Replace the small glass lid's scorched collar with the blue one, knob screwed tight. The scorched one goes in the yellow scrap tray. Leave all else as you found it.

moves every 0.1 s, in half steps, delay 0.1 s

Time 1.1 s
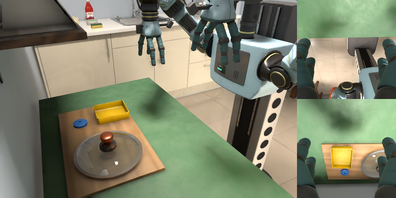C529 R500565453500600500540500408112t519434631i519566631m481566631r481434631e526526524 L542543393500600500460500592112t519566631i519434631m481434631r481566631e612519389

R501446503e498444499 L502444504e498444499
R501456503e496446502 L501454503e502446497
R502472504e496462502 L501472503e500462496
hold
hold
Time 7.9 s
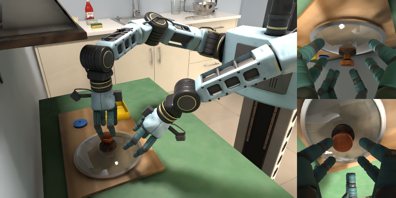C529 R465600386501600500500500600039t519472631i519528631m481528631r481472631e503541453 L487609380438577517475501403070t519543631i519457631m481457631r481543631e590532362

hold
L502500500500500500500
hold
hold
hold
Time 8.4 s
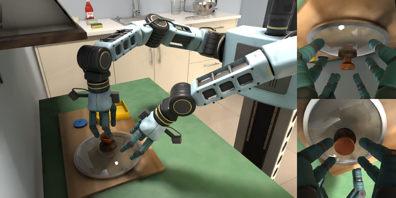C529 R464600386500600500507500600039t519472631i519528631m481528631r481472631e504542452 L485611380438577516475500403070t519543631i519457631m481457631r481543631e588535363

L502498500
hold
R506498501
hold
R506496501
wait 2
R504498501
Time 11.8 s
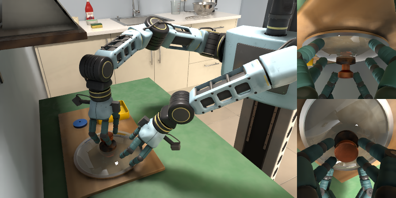C529 R464606385500600500523500597036t519473631i519526631m481526631r481474631e503544451 L485616379438576516475500403070t519543631i519457631m481457631r481543631e587539361

hold
hold
R502502500t500504500i500496500m500496500r500504500
Rt500511500i500489500m500489500r500511500 L502510500
R500504500t500511500i500489500m500489500 L502512500
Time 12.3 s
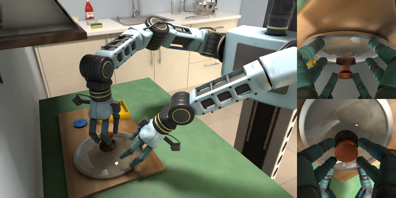C529 R464606385500600500523500597033t519475631i519525631m481525631r481475631e503544451 L485616379437576516475500403070t518543631i519457631m481457631r481543631e587539361

R500502498500492500500t500506499i500491498m500491498r500509498 L504514501
R502502500500450498500t500512494i500480491m500480491r500521491e502506492
R502502500500402498500t500520490i500468482m500468482r500533482
R502500500500366500500t500515493i500475488m500475488r500525488 L502514500t501500501
R502498500500348500500m500477489e498508501
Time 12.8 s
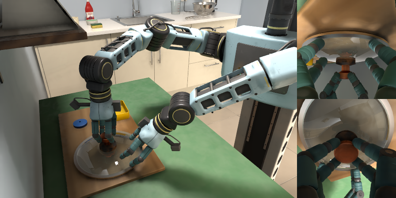C529 R464607385500600501493500600017t519483629i519517630m481516630r481483630e503545450 L485616379437576516475501403070t518543631i519457631m481457631r481543631e587540361

R502498500500342500500t499516493i500473486m500474487r500527486
R502498499500340500500t499518492i500470484m500471484r500531483
R502498499500340500500t499519491i500469482m500469483r500532482e498508501
R502498500500340500500t499518492i500470483m500471484r500530483
R502498500500340500500t499516493i500472485m500473485r500528485 Lt501501500
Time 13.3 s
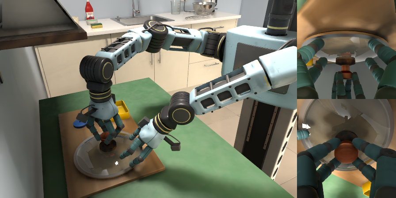C529 R464607385500600500408499540017t519483629i519517630m481516630r481483630e503547451 L485616379437576516475500403070t518542631i519457631m481457631r481543631e587539361

R502498500500340500500t499515493i500473486m500474486r500527486e497508503
R502498500500340500500t499514494i500474487m500475487r500525487 Li500501500
R502498500500340500500i500475487m500476488 L504516501t501502500
R502498500500340498500i500475488r500525488e499510496
R502498500500342498500 L504514501
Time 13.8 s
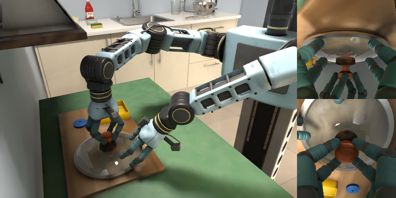C529 R464607385499600500424499435017t519483629i519517630m481517630r481483630e502548452 L485616379437576516475500403070t518543631i519457631m481457631r481543631e587539361

R502498500500342500500
R502498500500340500500e499506498
R502498500500340500500
R502498500500340500500 Li500501501
R502498500500340500500
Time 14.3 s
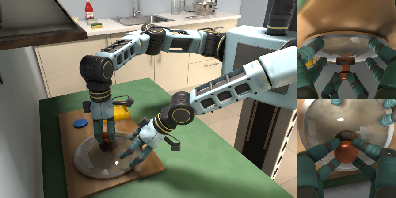C529 R464607385500600499524499403017t519483629i519517630m481517630r481483630e501550452 L485616379437576516475500403070t518543631i519457631m481457631r481543631e587539361

R502498500500340500500e501504494
R502498500502340500500
R502498500502340500500
R502498500500340500500t499513495r500524488
R502498500500340500500e501506496
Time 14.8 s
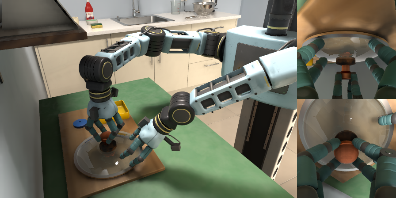C529 R464607385501600500598499478017t519483629i519517630m481517630r481483630e501551452 L485616379437576516475500403070t518543631i519457631m481457631r481543631e587539361

R502498500500340500500 Li500501501
R502498500500346502500t500510497i500481492m500482492r500519492
R502498500500380500500t500504499i500493498m500494498r500507498 Lt502502501
R500498500500420500500t500499500i500501500m500501500r500499500
R500500500500458500500t500497500i500503500m500503500r500497500 L502514500
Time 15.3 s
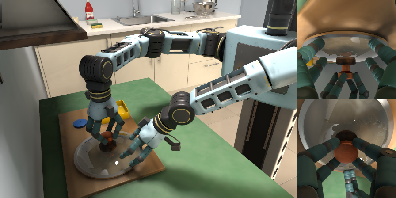C529 R465606385501600500571499571019t519482630i519517630m481517630r481482630e501552452 L485616379437576516475500403070t518543631i519457631m481457631r481543631e587540361

Rt500496500i500505500m500505500r500496500
Rt499493500i500507500m500508500r500494500 Lt501502500i500501500m500501500r500499500
Rt499492501i500507501m500508501r500493501 Lt500497500i500507500m500507500r500493500
Rt499496501m500505501 Lt500493499i500512499m500512499r500488499
Rt500499501r500498501 Lt500492499i500513499m500512499r500488499
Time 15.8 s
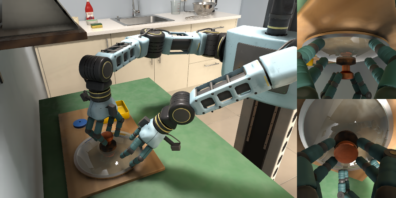C529 R464606385500600500561500579035t518474630i519525631m481525630r481475631e501553452 L485616379437576516475500403069t519543632i519457631m481460631r481540631e587539361

Ri500501500 Lt500494500i500510500m500506500r500495500
Lt500497500i500506500m500499500r500502500
R500500498 Lt501500500i500503500m500495500r500505500
Lt501501500i500501500m500494500r500506500
Li500500501m500494500r500505500
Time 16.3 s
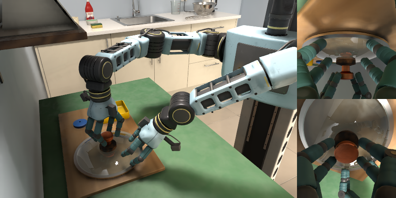C529 R464607385500600500561500579037t519474631i519527631m481527631r481474632e501553452 L485616379437576516475500403063t518539631i519460630m481465631r481535631e587540361

L502514500t501502500r500504500
Li500499501m500497500r500503500
Lm500498500r500503500
Lm500498500
R500500500500526500500e503494497
R500498500500574502500 Li500498500
R500498500500618502500 Lt500503501i500498501m500499500
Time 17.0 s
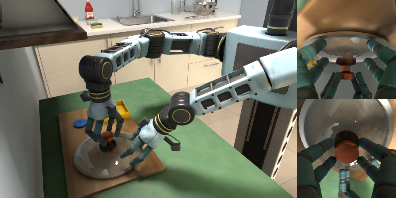C529 R464607384501600500563500578037t519474631i519527631m481527631r481474632e501553451 L485616379437576517475500403063t518540630i519461630m481460631r481541631e587540361

R501498502502644500500e503494497
R502500500500654500500r500500499
R502500500500658500500 Lt501502500r500501500
R500500500500658500500e503494495
R500500500500658500500
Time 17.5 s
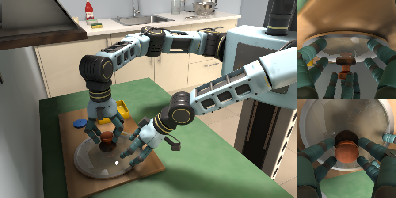C529 R464606385500600500600500497037t519474631i519527631m481527631r481474631e501551452 L485616379437576516475500403064t518541631i519460631m481459631r481541631e587540361

R500500500500658500500
R500500500500660500500e503494495 Lm500499500
R502500500500660500500
R502500500500658500500
R502500500500658500500e503494497
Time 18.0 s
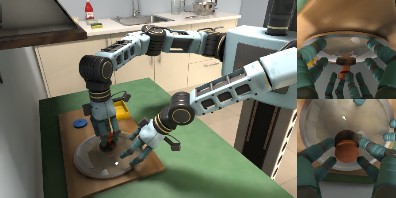C529 R464606385500600500542500409037t519474631i519527631m481527631r481474631e501550451 L485616379437576517475500403064t518541631i519460631m481459631r481541631e587540361

R500500500498658500500
R500500500498658500500
R500500500498658500500e502492499
R502500500500658500500
R502498500500658500500
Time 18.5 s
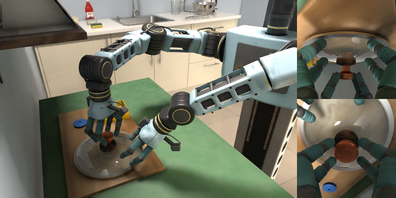C529 R464606385500600500438500421037t519474631i519527631m481527631r481474631e502549452 L485616379437576517475500403064t518541631i519460631m481458631r481541631e587540361

R502500499500658500500e505492495
R500500498500658500500
R500500498500660500500
R500500500500660500500e503494495
R502500500500660500500
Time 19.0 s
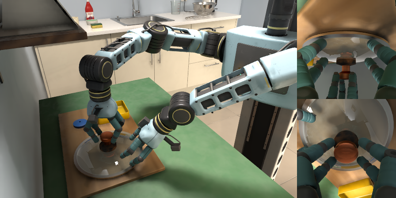C529 R464606384500600500402500520037t519474631i519527631m481527631r481474631e502547451 L485616379437576517475500403064t518541631i519461631m481458631r481541631e587540361

R502500500500658500500e505488495
R502500500500658500500t500505500i500495500m500495500r500504500
R500500500500658500500
R500500500500638500500t500505500m500495500r500504500
R500500500500600500500t500505500i500495500m500495500r500504500e506494493
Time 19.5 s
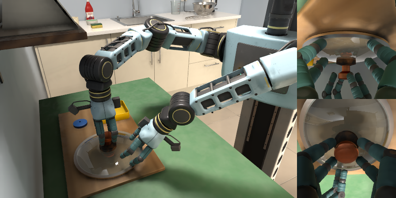C529 R464606385500600500473500596030t519477631i519524631m481524631r481476631e503545451 L485616379437576517475500403064t518541631i519460631m481458631r481541631e587540361

R502500500500552500500i500495500m500495500r500504500
R502500500500508500500r500504500
R502498500500458500500t500503499i500496499m500495499r500504499
R500500500500410500500t500509497i500488496m500486495r500513496
R500500500500374500500t500514494i500480491m500479491r500520492
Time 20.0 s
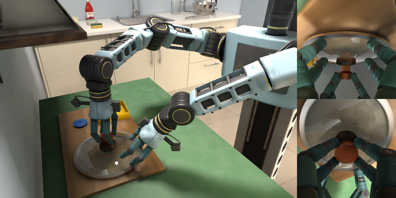C529 R464606385500600500509500600021t519481631i519519631m481520631r481479631e503544450 L485616379437576517475500403064t518541631i519460631m481458631r481541631e587540361

R500498500500354500500t500512495i500482492m500481492e498510500
R500498500500348500500i500484493r500517493
R500498500500344502500t499509496i500485494m500484493r500515494
R500498500500344502500i500486494e498508501
R500498500500344500500t499509497m500485494
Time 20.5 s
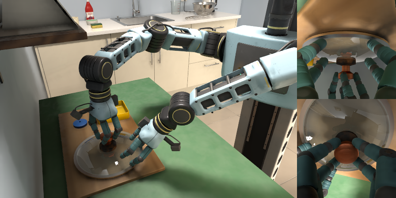C529 R464607384500600500424500565017t519484630i519517630m481517630r481482630e502547451 L485616379437576517475500403064t518541631i519460631m481458631r481541631e587540361

R502498500500344500500t500511496i500484493m500483493r500517493
R502496500500344500500t500512496i500482493m500481492r500519492e499508498
R500496500500344500500
R500496500500344500500
R500498500500344500500i500483493e501506496
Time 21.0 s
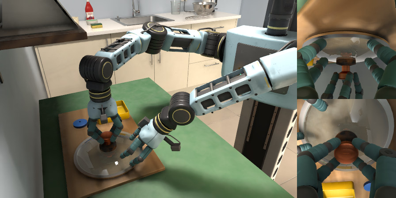C529 R464607384500600500407500464017t519483630i519516630m481517630r481482630e502548451 L485616379437576517475500403064t518541631i519460631m481458631r481541631e587540361

R500498502500344500500t499511496i500484493m500483493r500518493
R500498502500344500500
R500498502500344500500t499510497i500485494m500484494r500516494
R500496502500344500500m500485494e500504498
R500498502500344500500i500486494
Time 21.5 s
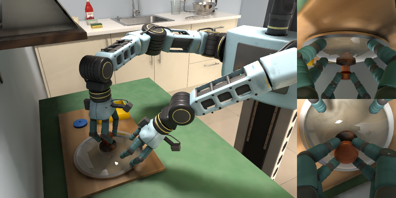C529 R464607384500600500489500401017t519483630i519516630m481517630r481482630e501550451 L485616379437576517475500403064t518541631i519460631m481458631r481541631e587540361

R500498500500344500500t499509496r500515494
R500498500500344500500t499508497i500487495m500486495r500514495
R498498500500344500500m501487495r501513495e503502495
R498498500500344500500m501486495
R500498500500344500500m501486494r501514495
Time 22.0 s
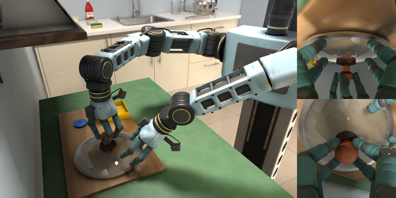C529 R464606385501600500583500444017t519483630i519517630m481518631r481482630e501551452 L485616379437576517475500403064t518541631i519460631m481458631r481541631e587540361

R500498500500344500500
R500498500500344500500
R500498500500344502500i501486494m501485494r501514495e499502498
R500498500500364502500t500504499i500493498m500492498r500507498
R500498500500402500500t501500500i500501500m500500501r500499500
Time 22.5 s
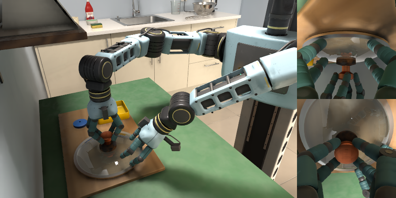C529 R464606385500600500589500546017t519483630i519517630m481518630r481482630e501552452 L485616379437576517475500403064t518541631i519460631m481458631r481541631e587540361

R500498500500442500500t500498500i500502500m500502500r500498500
R500498500500472500500t500496500i500504500m500504500r500496500
Rt499492500i500507500m500507499r500493500
Rt499491500i500508500m500507499r500492500
Rt499494501i500505501m500506500r500496501
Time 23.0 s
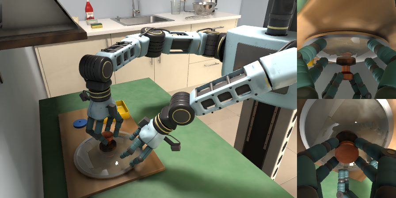C529 R464606385500600500559500581026t519479630i519522631m481522631r481478630e501552452 L485616379437576517475500403064t518541631i519460631m481458631r481541631e587540361

Ri500502500m500502500
R502500499500508500500
R502500499500550500500
R504500499500596500500
R504500501500634500500e501494496
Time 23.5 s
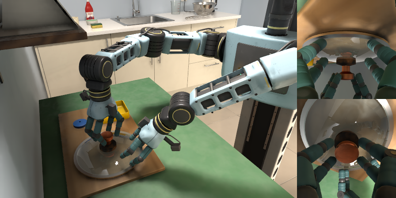C529 R464606385500600500564500577037t518473631i519526631m481527631r481474631e501552452 L485616379437576517475500403064t518541631i519460631m481458631r481541631e587540361

R502500500500652500500
R500500500500658500500
R500500500500660500500e503494495
R502500500500658500500
R502500500500658500500
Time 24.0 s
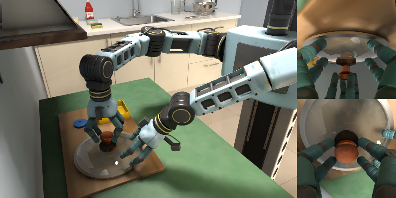C529 R464606385500600500599500488037t518473631i519526631m481527631r481474631e501551452 L485616379437576517475500403064t518541631i519460631m481458631r481541631e587540361

R502500500500658500500e503494497
R500500500498660500500
R500500500498660500500
R500500500500660500500e505494497
R500500500500660500500
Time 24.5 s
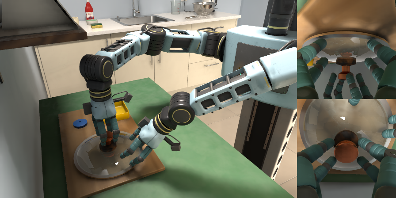C529 R464606385500600500534500406037t518473631i519526631m481527631r481474631e501550452 L485616379437576517475500403064t518541631i519460631m481458631r481541631e587540361

R502500500500660500500
R500500500500658500500e505494497
R502500500500658500500
R500500498500658500500
R502500499500660500500e505492495
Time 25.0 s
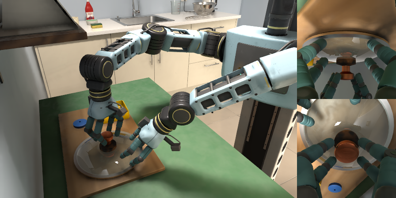C529 R464606385500600500431500428037t518473631i519526631m481527631r481474631e502548451 L485616379437576517475500403064t518541631i519460631m481458631r481541631e587540361

R502500500500660500500
R502500500500660500500
R500500500500660500500e505492495
R500500500500658502500
R500500500500658502500
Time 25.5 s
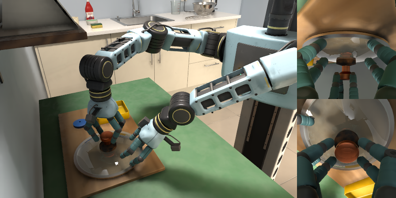C529 R465606385500600500404500530037t518473631i519526631m481527631r481474631e502547451 L485616379437576517475500403064t518541631i519460631m481458631r481541631e587540361

R502500500500658500500t500505500i500495500m500495500r500506500e505490495
R500500500500660500500m500491500
R500500500500654500500t500506500m500496500
R500500500500620500500t500506500i500496500m500496500r500505500
R502500500500578500500i500496500m500497500
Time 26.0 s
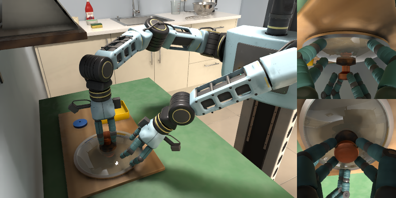C529 R464606385500600500483500599028t518478631i519522631m481521631r481479631e503545450 L485616379437576517475500403064t518541631i519460631m481458631r481541631e587540361

R502500500500528500500t500505498i500493498m500492498r500508497
R502500500500486500500t500511495i500483494m500482494r500518493
R502500500500434500500t500513494i500480492m500480492r500521491e501500496
R502498500500390500500i500483493m500483493r500518492
R500496500500362500500t500511496
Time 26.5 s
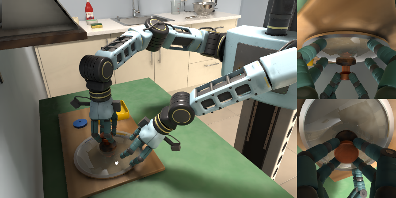C529 R464606385500600500503500600019t519482630i519518630m481517630r481483630e503545450 L485616379437576517475500403064t518541631i519460631m481458631r481541631e587540361

R500496500500350500500i500482492m500482492r500519491
R500496500500346500500t500512496i500481492r500520492e500508500
R502496500500344500500
R502496500500344500500
R502496500498344500500
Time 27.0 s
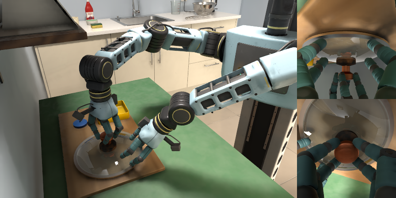C529 R464606385500600500417500556019t519483630i519518630m481517630r481483630e503546451 L485616379437576517475500403064t518541631i519460631m481458631r481541631e587540361

R502498500498344500500e496508501
R502498500500344500500t499511496i500482493m500483493r500518492
R502496499500344500500
R502496499500344500500e500508498
R502498500500344500500t500510496i500483493m500484493
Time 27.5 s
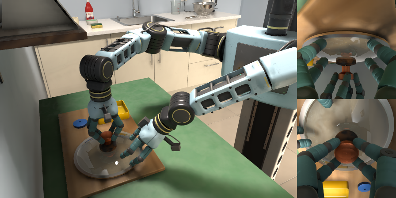C529 R464606385500600500412500453019t519483630i519518630m481517630r481483630e502548452 L485616379437576517475500403064t518541631i519460631m481458631r481541631e587540361

R502498500500344500500r500517493
R502498500500344500500e499506496
R502496499500344500500
R502496500500342500500
R502496500500342500500e499508494
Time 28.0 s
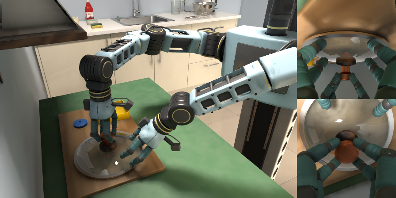C529 R464606385500600499500499400019t519483630i519518630m481517630r481483630e501549452 L485616379437576517475500403064t518541631i519460631m481458631r481541631e587540361

R502498500502344500500
R502498500502344500500
R502496500500344500500m501483493r501518492e501504494
R502496500500344500500
R502496500500344500500
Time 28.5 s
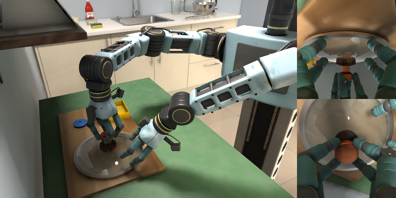C529 R464606385500600500588500453019t519483630i519518630m481517630r481483630e501551452 L485616379437576517475500403064t518541631i519460631m481458631r481541631e587540361

R502496500500344500500e501504494
R502498500500344500500i501482492m501483493r501518492
R502498500500350500500t499508498i501486495m501487495r501514495
R502498500500382500500t500503499i500495498m500496498r500505498
R502498500500420502500t500499500i500501500m500501500r500499500
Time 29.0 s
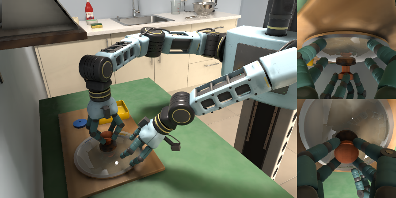C529 R464606385501600500583499556019t519483630i519518630m481517630r481483630e501552452 L485616379437576517475500403064t518541631i519460631m481458631r481541631e587540361

Rt500497500i500503500m500503500r500497500
R500498500500482500500t500495500i500505500m500505500r500495500
Rt500493500i500507500m500508500r500492500
Rt499493501m500508501r500492500
Rt499496501m500505501r500495500
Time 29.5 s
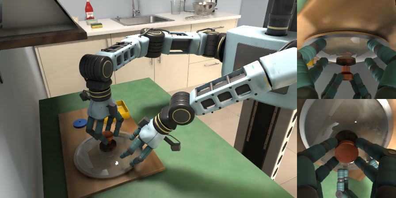C529 R464606385500600500558500581029t519477630i519523630m481522630r481478631e501553452 L485616379437576517475500403064t518541631i519460631m481458631r481541631e587540361

Rr500498500
R502500500500528502500i500500501e500492500
R502500500500574502500r500501500
R500498500500618502500
R500500500500644500500m500499500e504492493
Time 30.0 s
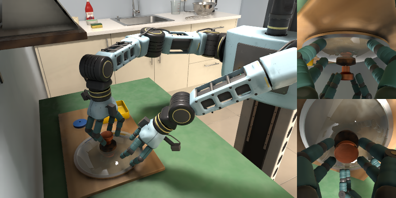C529 R464606385500600500568500573037t518473631i519526631m481527631r481473631e501552452 L485616379437576517475500403064t518541631i519460631m481458631r481541631e587540361

R500500500500656500500
R502500500500658500500
R502500500500660500500
R500500500500660498500e504496491
R500500500500660498500
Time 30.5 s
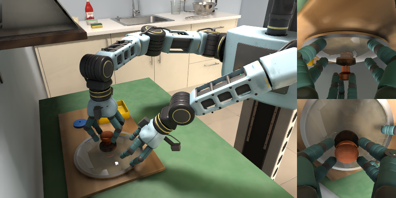C529 R464606385499600500597501478037t518473631i519526631m481526631r481474631e501551452 L485616379437576516475500403064t518541631i519460631m481458631r481541631e587540361

R500498500500660500500
R500500500500660500500
R500500500500660500500e503494497
R500500500500658500500
R502500500500658500500
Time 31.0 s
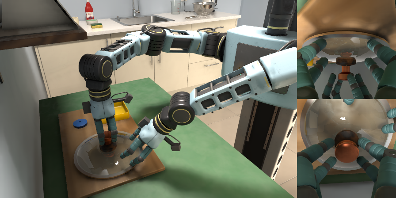C529 R464606385500600500523500403037t518473631i519526631m481526631r481474631e501550451 L485616379437576516475500403064t518541631i519460631m481458631r481541631e587540361

R502500500500658500500e502492499
R502500500500660500500
R500500500500660500500
R500500500500660500500e505492497
R500500500500660500500
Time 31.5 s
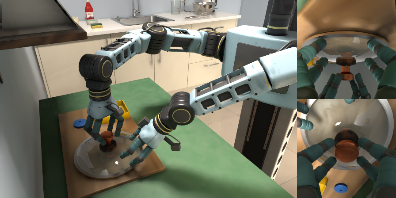C529 R464606385500600500424500436037t518473631i519526631m481526631r481474631e502548451 L485616379437576516475500403064t518541631i519460631m481458631r481541631e587540361

R502500500500660500500
R502500499500660500500
R502500500500660500500e503490497
R500500500500658500500
R500500500500658502500
